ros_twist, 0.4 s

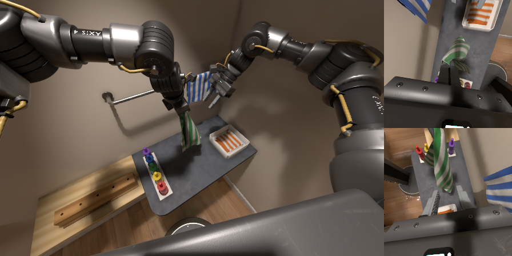R 580 -186 406, -4 53 -84, 94 31 15, 40. L 536 -53 416, 38 -18 -91, -89 -34 -31, 2. Base. Head -11 49. Camera 126 -16 772, 65 -13 -75, -20 -98 0

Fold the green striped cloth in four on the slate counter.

right_twist: {linear: {x: 0.023, y: -0.057, z: -0.156}, angular: {x: 0.04, y: 0.31, z: 0.09}}
right_gripper: {position: 0.040}
left_twist: {linear: {x: 0.000, y: 0.000, z: 0.000}, angular: {x: 0.00, y: 0.00, z: 0.00}}
left_gripper: {position: 0.000}
cmd_vel: {linear: {x: 0.000, y: 0.000}, angular: {z: 0.000}}
head: {pan: 0.00, tilt: 0.00}
